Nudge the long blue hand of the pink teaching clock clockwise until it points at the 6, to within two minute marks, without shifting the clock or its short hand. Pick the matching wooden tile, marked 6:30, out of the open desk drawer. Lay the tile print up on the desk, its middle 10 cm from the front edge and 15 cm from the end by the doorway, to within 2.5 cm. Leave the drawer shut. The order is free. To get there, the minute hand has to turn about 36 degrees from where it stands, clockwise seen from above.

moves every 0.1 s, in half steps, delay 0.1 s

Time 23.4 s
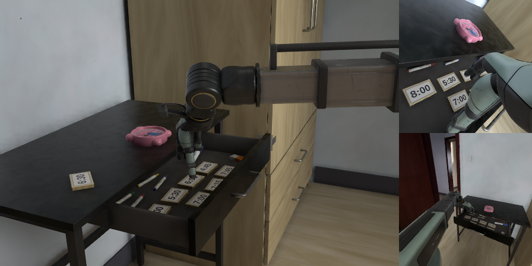C519 R497598479500600500478500598096t515490624i523604625m506603626r490540566e532546451

R653514511500512500500
R653514511500512500500i500502500
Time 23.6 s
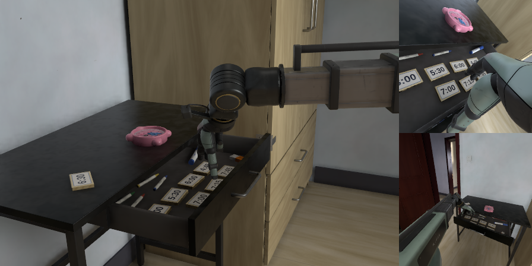C519 R512599480499600500482500598096t515489623i524604625m506605626r490540566e549548452

R651514512499510498500
R643526513499510498500t500499500m500501500
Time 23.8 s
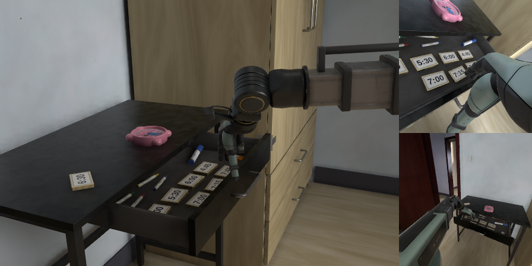C519 R524601480499600500485500599096t515488623i524605624m506605626r490540566e560548452

R627548513499508498500
R598576510500508500500
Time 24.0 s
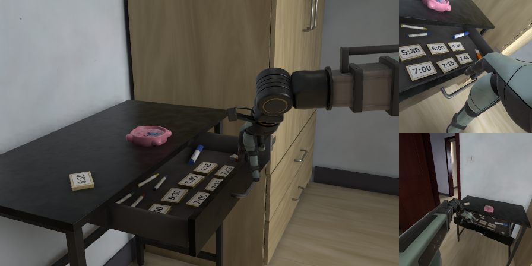C519 R536603481500600500487500599096t515488623i524604625m506606626r490540566e570550452

R560600507
R527612506
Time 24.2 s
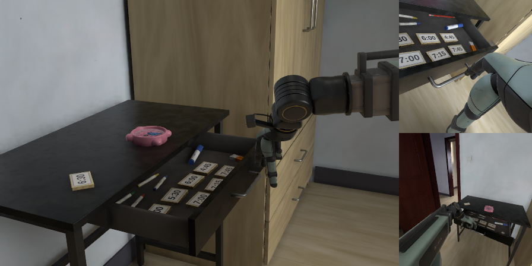C519 R544609482500600500489500599096t515488623i524604625m506606626r490540566e576556453

R503610507
R489588509
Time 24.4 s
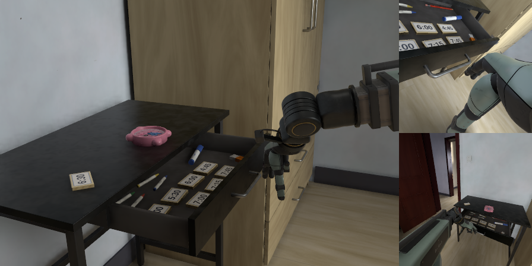C519 R545618483499600500490500600096t515488623i524604625m506606626r490540566e576563453

R478556514
R475528513
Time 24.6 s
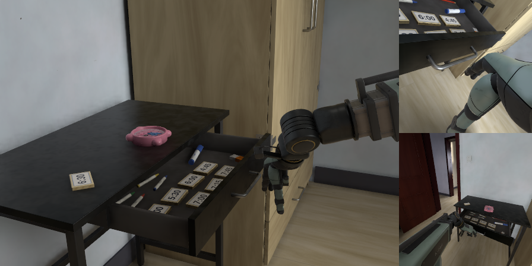C519 R545625483500600500490500600096t515488623i524604625m506606626r490540566e574568453

hold
hold
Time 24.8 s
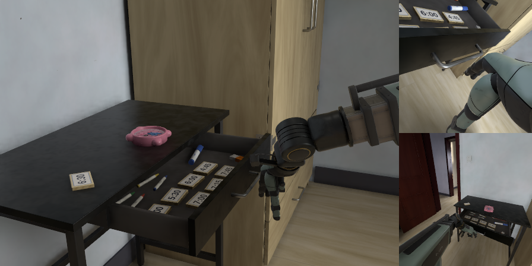C519 R542628484500600500490500600096t515488623i524604625m506606626r490540566e572569454

hold
hold
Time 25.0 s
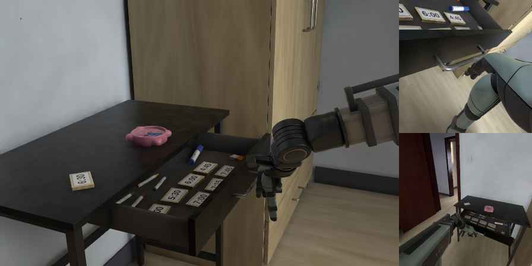C519 R542628484500600500490500600096t515488623i524604625m506606626r490540566e572569454

R497498503
R492498506
R484498509
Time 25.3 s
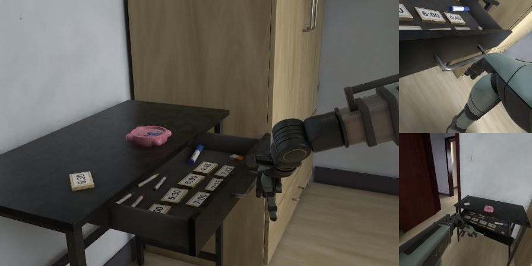C519 R541628485500600500490500600096t515488623i524604625m506606626r490540566e572569454

R475498513
R463498520
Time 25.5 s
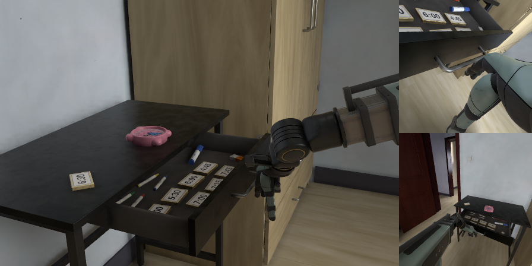C519 R540628485500600500490500600096t515488623i524604625m506606626r490540566e570569455

R452498525
R437500531i502504499
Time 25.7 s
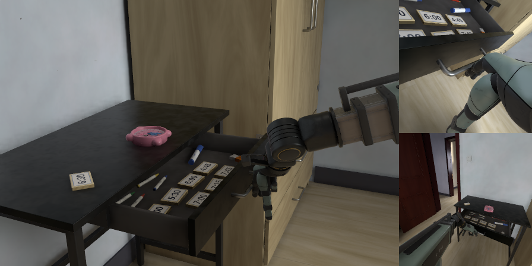C519 R538628486500600500491500600096t515487623i522602626m506606626r490540566e567569456

R426500536i503505498
R419500539i503506498
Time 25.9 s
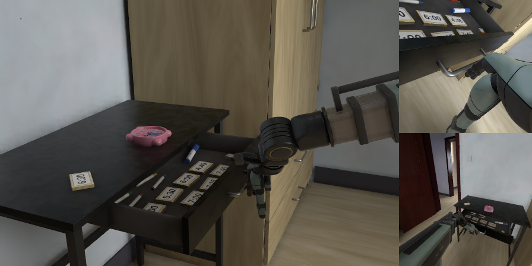C519 R533628488500600500491500600096t515488623i522601626m506606626r490540566e562570458

R413498541i504508497
R411498542i504508497
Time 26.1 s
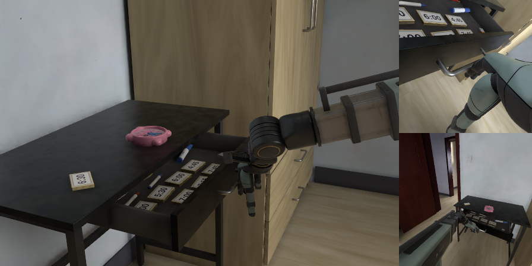C519 R527628491500600500491500600096t515488623i522603625m506606626r490540566e555570461

R410498545i504508497
R410498545500498500500
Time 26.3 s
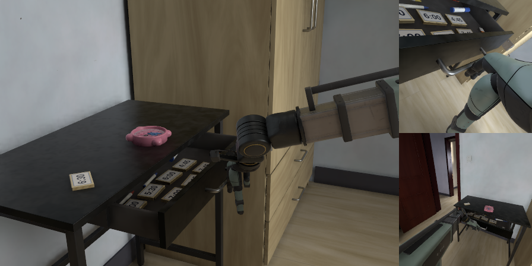C519 R520628494500600500491500600096t515488623i523603625m506606626r490540566e548571463

R412496544i503508497
R413496541
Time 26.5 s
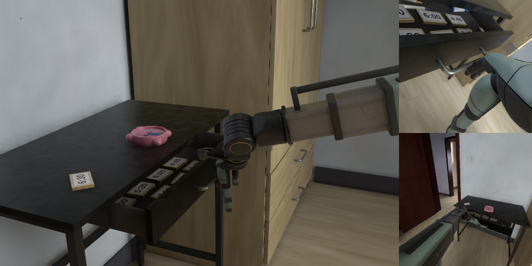C519 R513628497500600500491500600096t515488623i524605624m506606626r490540566e542571466

R417496540
R424496537
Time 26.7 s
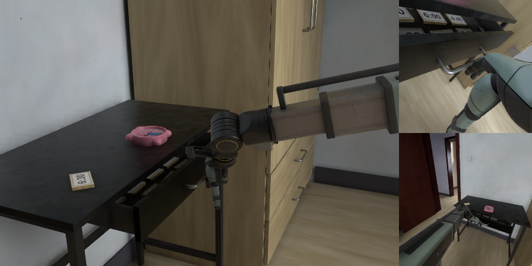C519 R507628500500600500490500600096t515488623i524606624m506606626r490540566e535571469

R434496535
R447496529
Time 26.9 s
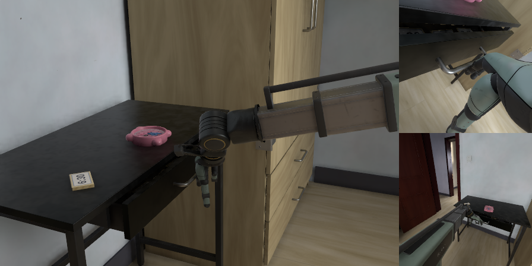C519 R501628503500600500490501600096t515488623i524607624m506606626r490540566e530571471

R456496523i502504498
R468498518i502503498
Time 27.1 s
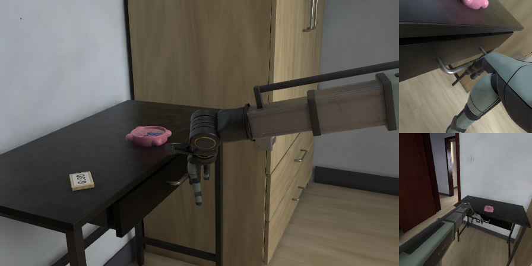C519 R497628505500600500490500600096t515488623i524607624m506606626r490540566e526571473

R477498512i502502499
Ri501501500
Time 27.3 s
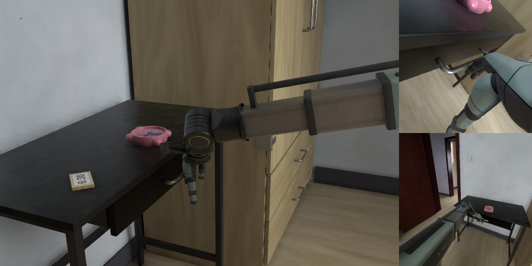C519 R495628506500600500490500600096t515487623i524605624m506606626r490540566e525571473

Ri501500500
Ri501497501
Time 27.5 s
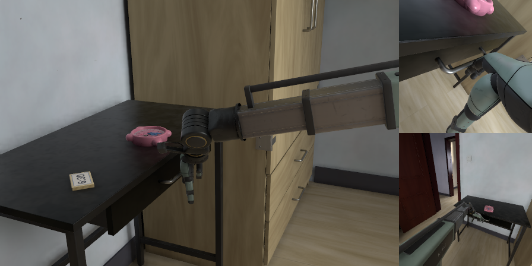C519 R493628506500600500490500600096t515487623i524605624m506606626r490540566e523571474

R497498503i501497501
Ri502496501
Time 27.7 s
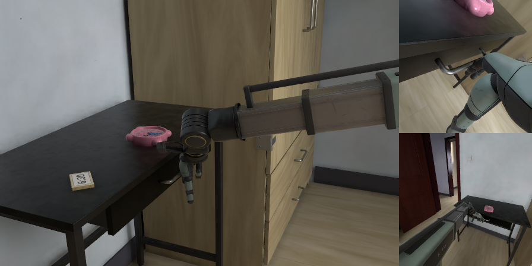C519 R493628507500600500490500600096t515487623i523603624m506606626r490540566e523571474

Ri501496501
Ri501497501
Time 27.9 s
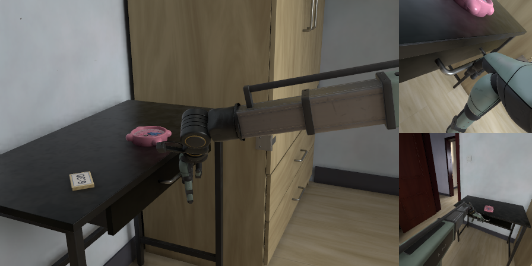C519 R493628507500600500490500600096t515487623i523600625m506606626r490540566e523571474

Ri501497501
R498498501
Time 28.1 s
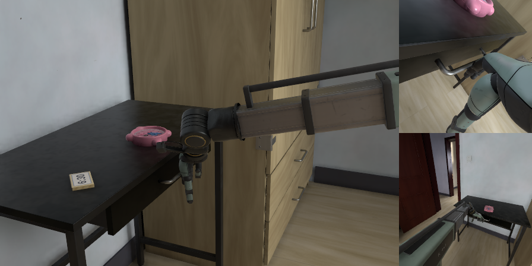C519 R493628507500600500490500600096t515487623i523599626m506606626r490540566e523571474

R496498502i501498501
R495498504
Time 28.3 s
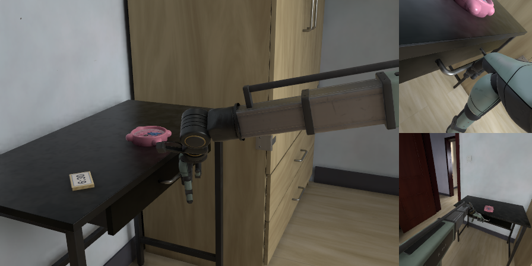C519 R493628507500600500490500600096t515488623i524597626m506606626r490540566e523571474

R495498504
R495498504
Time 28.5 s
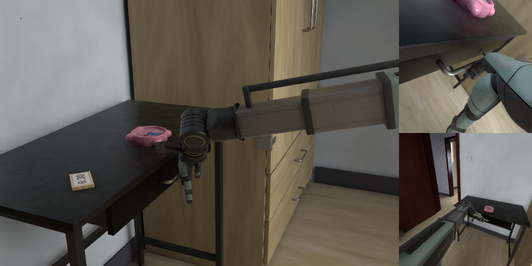C519 R492628507500600500490500600096t515488623i523596627m506606626r490540566e523571474

R494498502i501502499
R493498503i501503499
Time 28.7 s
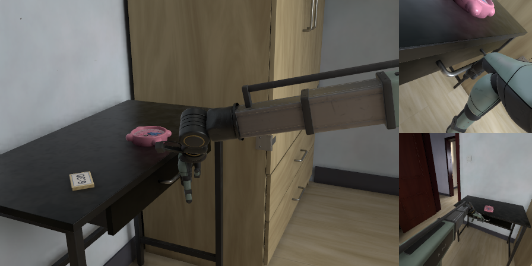C519 R492628507500600500490500600096t515488623i523595627m506606626r490540566e523571474

R493498503i502505498
R493498505i502504499
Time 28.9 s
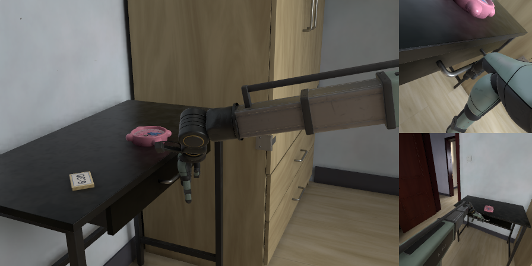C519 R492628507500600500490500600096t515488623i522594627m506606626r490540566e522572474

R493498505
Ri502504500
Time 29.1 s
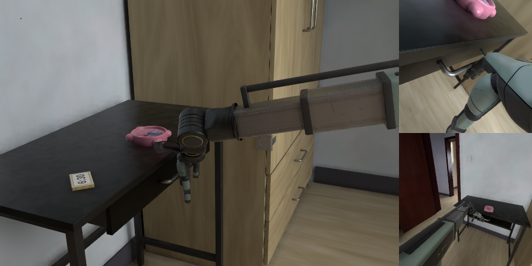C519 R491628507500600500490500600096t515488623i523595627m506606626r490540566e522572475

R493498505
R493498505i502505499
